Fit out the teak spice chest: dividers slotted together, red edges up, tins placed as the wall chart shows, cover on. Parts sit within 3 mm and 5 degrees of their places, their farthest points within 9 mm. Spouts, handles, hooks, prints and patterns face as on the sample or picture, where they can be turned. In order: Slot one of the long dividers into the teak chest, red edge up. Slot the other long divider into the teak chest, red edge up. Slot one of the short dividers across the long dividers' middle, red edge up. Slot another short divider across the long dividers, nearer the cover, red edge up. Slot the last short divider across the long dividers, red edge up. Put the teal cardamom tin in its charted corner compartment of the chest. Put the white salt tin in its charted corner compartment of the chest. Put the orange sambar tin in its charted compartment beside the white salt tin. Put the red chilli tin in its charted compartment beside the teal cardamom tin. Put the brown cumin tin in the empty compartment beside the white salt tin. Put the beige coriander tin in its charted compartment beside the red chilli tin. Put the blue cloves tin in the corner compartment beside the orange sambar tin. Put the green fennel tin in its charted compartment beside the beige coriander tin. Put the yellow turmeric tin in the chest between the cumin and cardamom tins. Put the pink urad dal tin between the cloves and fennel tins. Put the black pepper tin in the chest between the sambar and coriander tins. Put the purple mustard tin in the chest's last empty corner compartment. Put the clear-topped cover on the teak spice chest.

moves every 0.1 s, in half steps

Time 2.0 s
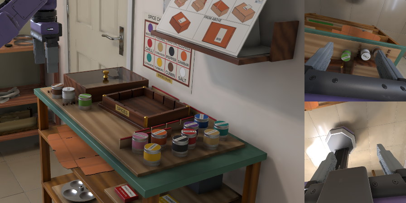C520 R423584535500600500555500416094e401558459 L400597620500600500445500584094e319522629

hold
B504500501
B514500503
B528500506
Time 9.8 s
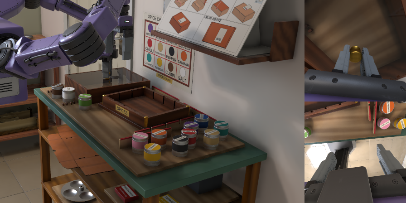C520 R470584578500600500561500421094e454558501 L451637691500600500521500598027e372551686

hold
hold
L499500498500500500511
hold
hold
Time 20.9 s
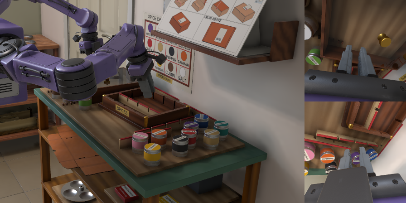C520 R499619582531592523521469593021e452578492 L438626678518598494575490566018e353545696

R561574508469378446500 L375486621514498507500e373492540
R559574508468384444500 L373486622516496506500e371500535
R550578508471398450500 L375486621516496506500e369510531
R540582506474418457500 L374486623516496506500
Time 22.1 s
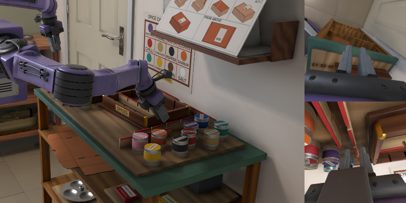C520 R511640584543584533439500579021e451582491 L385619729512598516572480566018e298559704

L469498529
L485500516503498503500
hold
hold
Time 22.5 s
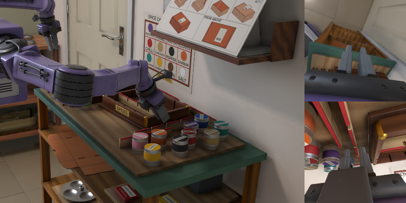C520 R511640584543584533439500579021e451582491 L383619732511598517572480566018e295563704

L498500501
hold
R498502501
R498510501
R500524500
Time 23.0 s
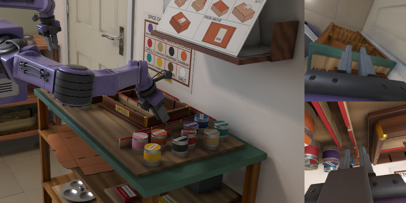C520 R511641584543584533439500579021e451582491 L382619732511598517572480566018e295562704

R500536500
R500544500
R500540500
R500530500
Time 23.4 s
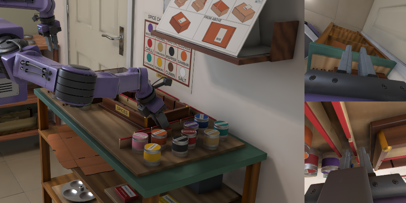C520 R511647584543584533439500579021e452582492 L383619732511598517572480566018e295562704

R500518500
R499508498499500498479
hold
hold
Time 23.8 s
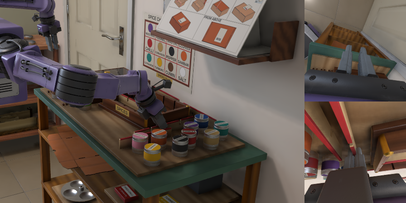C520 R511648584544584533439500579005e452582492 L383619732511598517572480566018e295562704

R500500500
R500498500
R500490500
R500474500
R499448503500502500500
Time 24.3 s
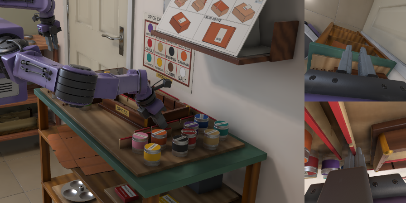C520 R511647584544584533439501579005e452582492 L383619732511598517572480566018e295562704

R499422507500506500500
R494410520500516500500
R491410537500530500500
R482432563500548500500
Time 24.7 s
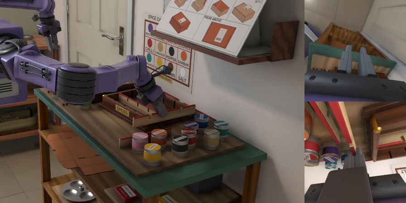C520 R511635586546584530445500583005e453580493 L383619732511598518572480566018e295562704

R479454584500566500500e576446608
R475476604500580500500
R473488615500590500500
R471496621500594500500
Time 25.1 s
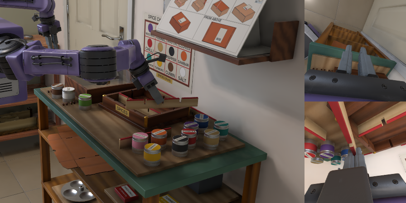C520 R507629600553584510480501598005e465571513 L383619732511598518572480566018e295562704

R472496622501596497500
R472498622501596497500e510448730
R472498622501596497500e485464727
R471498621501594497500e463486719
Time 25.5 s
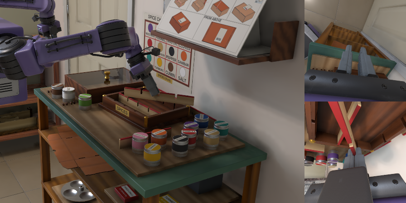C520 R504629619551584482532501595005e469561548 L383619732511598518572480566018e295562704

R473500615501590497500e447506702
R476510601501578497500
R481520583501562497500
R486528557504542498500
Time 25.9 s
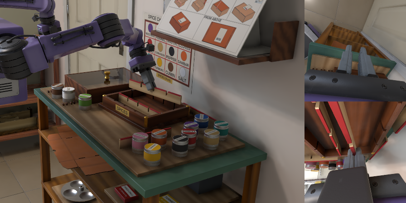C520 R500631635539584461570501572005e461564577 L382619732511598518572480566018e295562704

R492528535504526498500
R497520517
hold
hold
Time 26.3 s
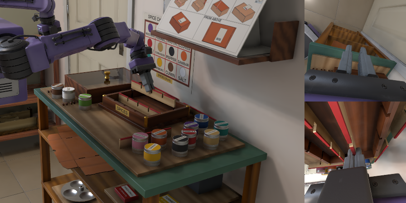C520 R499634639535584458577500563005e458568584 L383619732511598518572480566018e295562704

hold
hold
R499500498498500501500
R499502498
R499504498497502499500
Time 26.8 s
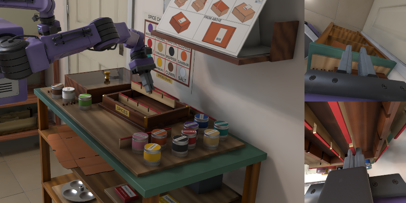C520 R499635639534584457577500563005e457568585 L383619732511598517572480566018e295562704

R500506500
R500508500
R500510500500500500500
R500516500
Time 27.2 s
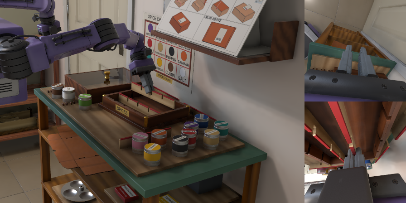C520 R499636640535583457578500563005e457569585 L383619732511598517572480566018e295562704

R499522498
R499530498
R500536500
R500536500
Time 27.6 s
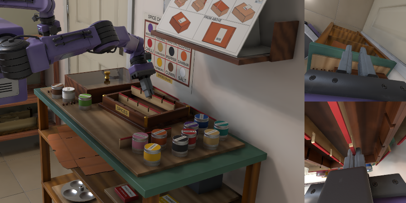C520 R499641639535583457578500563005e457571586 L383619732511598517572480566018e295562704

R500532500
R499526498
R500518500
R500510500
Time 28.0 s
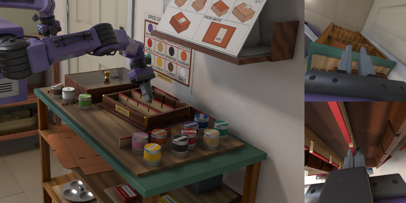C520 R499645639535583457578500563005e457573586 L383619732511598517572480566018e295562704

hold
hold
hold
R500502500500500500513
hold
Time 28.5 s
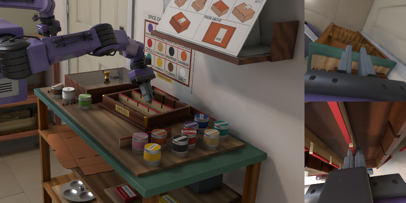C520 R499645639534584457578500563017e457573587 L383619732511598517572480566018e295562704

hold
hold
R499492498e505502496
R499480498
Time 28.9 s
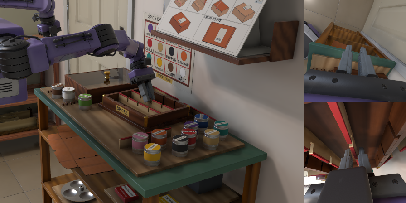C520 R499645640534584457578500563018e457574587 L383619732511598517572480566018e295562704

R501462497
R500440496500498500500
R501434482500492504500
R498444461501480511500
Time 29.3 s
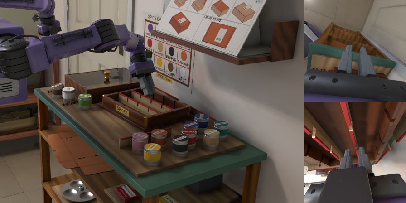C520 R499636638535584458576501565018e458569584 L382619732511598517572480566018e295562704

R498464428501464517497e551454389
R496482394504448524500e564462341
R494492366506434528500e565480299
R490496348507422530500e550500273
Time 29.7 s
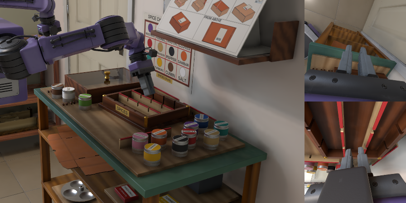C520 R499633623534589469555507583015e467563564 L383619732511598517572480566018e295562704

R489498340507416530500e528526257
R489498336507412525500
R488500334507410521500
R490500333509408516500
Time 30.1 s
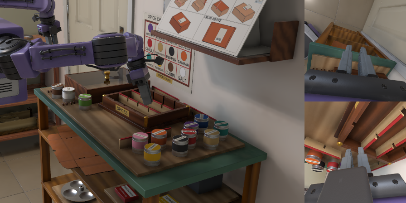C520 R497633597532594489510508599015e469567526 L383619732511598517572480566018e295562704

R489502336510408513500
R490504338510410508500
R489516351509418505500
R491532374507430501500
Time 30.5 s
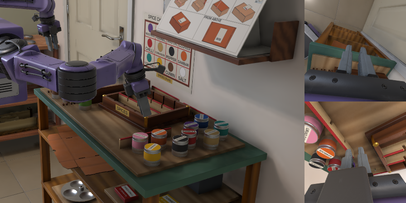C520 R496634573528596509464501593015e452580493 L383619732511598517572480566018e295562704

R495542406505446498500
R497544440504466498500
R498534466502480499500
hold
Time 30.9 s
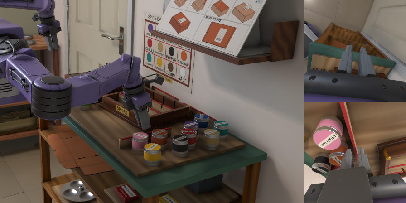C520 R495640563526595517446500584015e439587482 L383619732511598517572480566018e295562704

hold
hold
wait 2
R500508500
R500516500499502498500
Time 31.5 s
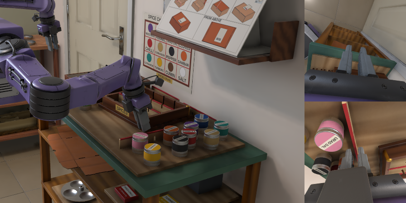C520 R495641563526595517445500584015e438588481 L383619732511598517572480566018e295562704

R500526500
R500534500
R500536500
R502534499
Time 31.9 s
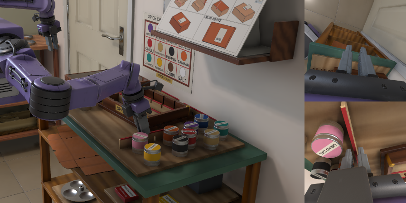C520 R495645563526595516446501584015e438588481 L383619732511598517572480566018e295562704

R500526500
R500518500
R500510500
R499506498500500500485
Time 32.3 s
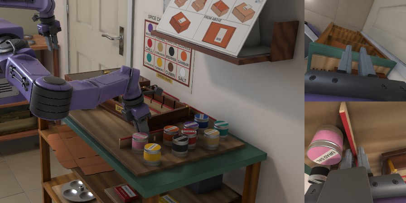C520 R495649563527595516446501584015e439587482 L383619732511598517572480566018e295562704

hold
hold
hold
R500498500
R500488500
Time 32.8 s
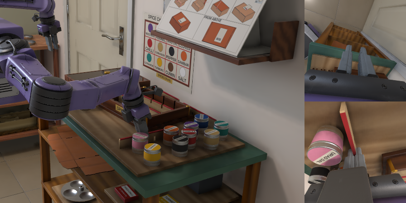C520 R495649563527595516446501584005e438588481 L383619732511598517572480566018e295562704

R500474500
R500444504
R499418512
R498406534500498500500
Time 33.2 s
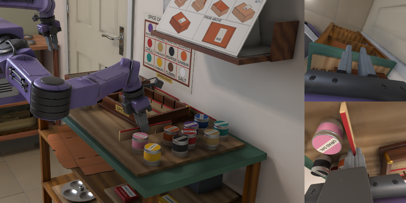C520 R495641563527595516446500584005e438587481 L383619732511598518572480566018e295562704

R499410560
R497434596500496500500
R496458627500494500500
R494478652500492500500
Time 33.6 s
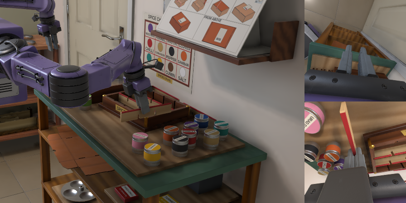C520 R495630578526595517444501583005e448582489 L383619732511598518572480566018e295562704

R494490665500492500500
R493496672502490499500e592444639
R491500673502490499500e579454649
R491502673503490501500e564462655
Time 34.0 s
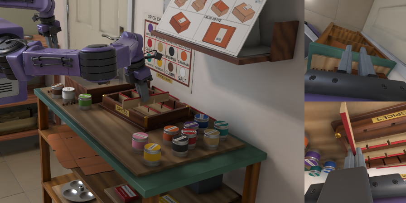C520 R494630604525595517440501580005e464572509 L383619732511598518572480566018e295562704

R492504666503492501500e549472651
R492512646503494501500e534484638
R493522620502494499500
R496528583
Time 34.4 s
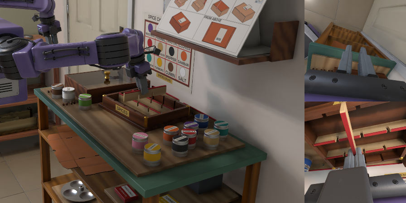C520 R493632626524595518438501578005e470569531 L383619732511598518572480566018e295562704

R499530551
R500522524
hold
hold
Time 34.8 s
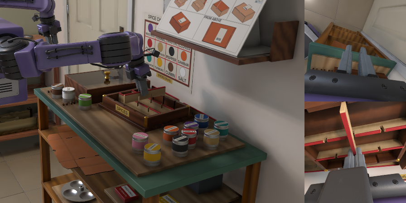C520 R493635631524595519437500578005e471569538 L383619732511598518572480566018e295562704

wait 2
R501502502502498499500
R503504501
R503506501
R501508502
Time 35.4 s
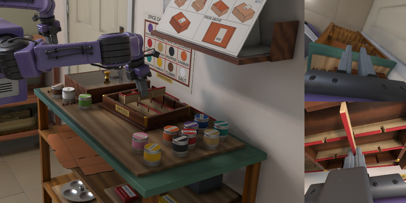C520 R493635631524595520436500577005e471570538 L383619732511598517572480566018e295563704

R501510502
R500514500
R500520500
R499526498
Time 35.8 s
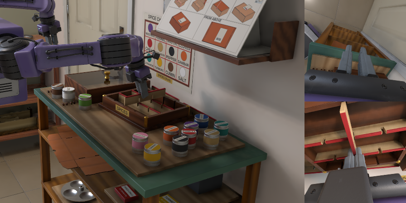C520 R493637631524595520436500577005e471570538 L383619732511598517572480566018e295563704

R500534500
R500544500
R500546500
R500546500
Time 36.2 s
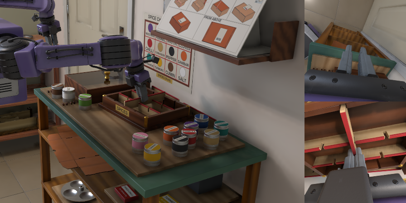C520 R493642631525595520436500577005e472572539 L382619732511598518572480566018e295562704

R500540500e503522501
R502530499
hold
hold
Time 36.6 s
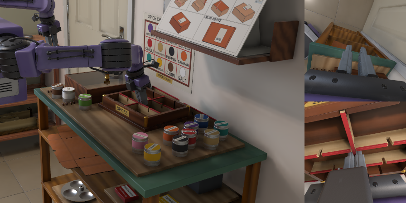C520 R493646631524595520436500577005e472574539 L382619732511598518572480566018e295562704

hold
R500512500
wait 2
R500508500
R500504500500500500514
R500502500
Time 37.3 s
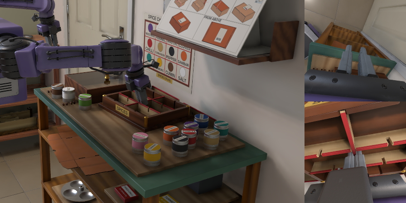C520 R493646631524595520436500577006e472574539 L382619732511598518572480566018e295562704

hold
hold
R499494498
R499486498
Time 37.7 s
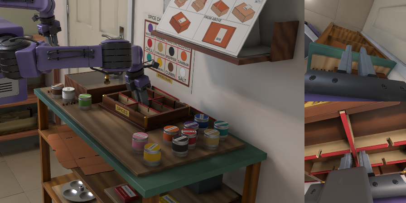C520 R493646631524595520436500577019e472574539 L382619732511598517572480566018e295562704

R502472499502500499500
R510448498507506501500
R521430497514514502500
R544432491532532507500
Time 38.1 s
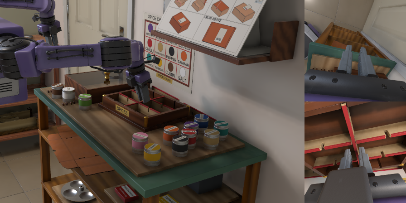C520 R494640631525594522438498579019e472572537 L383619732511598517572480566018e295562704

R570448486548552513509e492508433
R603470480566574525500e490530419
R629486474577590535500e488542420
R645494471581600547500e489544437
